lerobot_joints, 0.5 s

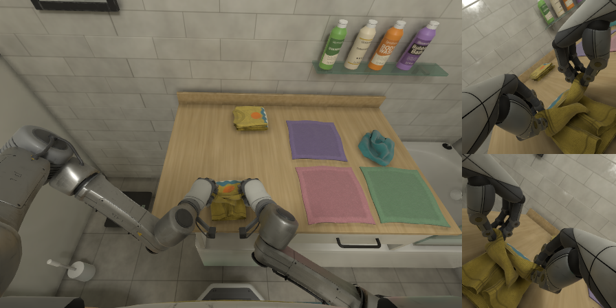R joints 0 24 -56 117 -29 -55 57, 460 -27 944, 32 13 -94, 90 26 34, 0, tips 18 46 133, 25 61 135, 7 61 135, -11 56 132. L joints 59 40 -123 120 -25 -80 125, 460 87 943, 32 -13 -94, -90 26 -34, 2, tips 18 -44 133, 25 -62 135, 6 -63 135, -11 -57 131. Torso joints 916. Base. Head 0 52. Camera 129 33 1610, 61 -2 -79, 0 -100 2
{"right_j1.pos": 0.0, "right_j2.pos": 24.5, "right_j3.pos": -56.0, "right_j4.pos": 117.1, "right_j5.pos": -29.4, "right_j6.pos": -55.3, "right_j7.pos": 56.7, "right_grip.pos": 0, "right_thumb_x.pos": 17.9, "right_thumb_y.pos": 46.0, "right_thumb_z.pos": 132.8, "right_index_x.pos": 24.9, "right_index_y.pos": 61.4, "right_index_z.pos": 135.2, "right_middle_x.pos": 6.6, "right_middle_y.pos": 60.6, "right_middle_z.pos": 135.1, "right_ring_x.pos": -11.1, "right_ring_y.pos": 55.9, "right_ring_z.pos": 131.6, "left_j1.pos": 59.2, "left_j2.pos": 40.1, "left_j3.pos": -123.3, "left_j4.pos": 119.9, "left_j5.pos": -25.3, "left_j6.pos": -79.9, "left_j7.pos": 125.2, "left_grip.pos": 2, "left_thumb_x.pos": 17.6, "left_thumb_y.pos": -44.2, "left_thumb_z.pos": 132.9, "left_index_x.pos": 24.6, "left_index_y.pos": -61.6, "left_index_z.pos": 135.0, "left_middle_x.pos": 6.3, "left_middle_y.pos": -62.7, "left_middle_z.pos": 135.2, "left_ring_x.pos": -11.2, "left_ring_y.pos": -57.4, "left_ring_z.pos": 131.0, "t1.pos": 915.5, "forward.pos": 0.0, "left.pos": 0.0, "turn_left.pos": 0.0, "pan.pos": 0.0, "tilt.pos": 52.0}

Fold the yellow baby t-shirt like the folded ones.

{"right_j1.pos": -1.3, "right_j2.pos": 24.4, "right_j3.pos": -55.8, "right_j4.pos": 115.4, "right_j5.pos": -31.8, "right_j6.pos": -52.4, "right_j7.pos": 58.1, "right_grip.pos": 0, "right_thumb_x.pos": 17.9, "right_thumb_y.pos": 55.1, "right_thumb_z.pos": 128.8, "right_index_x.pos": 23.6, "right_index_y.pos": 53.7, "right_index_z.pos": 132.3, "right_middle_x.pos": 6.4, "right_middle_y.pos": 57.0, "right_middle_z.pos": 133.6, "right_ring_x.pos": -11.3, "right_ring_y.pos": 56.6, "right_ring_z.pos": 131.6, "left_j1.pos": 57.6, "left_j2.pos": 39.4, "left_j3.pos": -123.4, "left_j4.pos": 118.4, "left_j5.pos": -26.9, "left_j6.pos": -80.4, "left_j7.pos": 125.4, "left_grip.pos": 0, "left_thumb_x.pos": 17.6, "left_thumb_y.pos": -53.2, "left_thumb_z.pos": 128.9, "left_index_x.pos": 23.7, "left_index_y.pos": -55.5, "left_index_z.pos": 132.5, "left_middle_x.pos": 6.3, "left_middle_y.pos": -57.7, "left_middle_z.pos": 133.2, "left_ring_x.pos": -11.2, "left_ring_y.pos": -56.4, "left_ring_z.pos": 131.0, "t1.pos": 915.5, "forward.pos": 0.0, "left.pos": 0.0, "turn_left.pos": 0.0, "pan.pos": 0.0, "tilt.pos": 52.0}
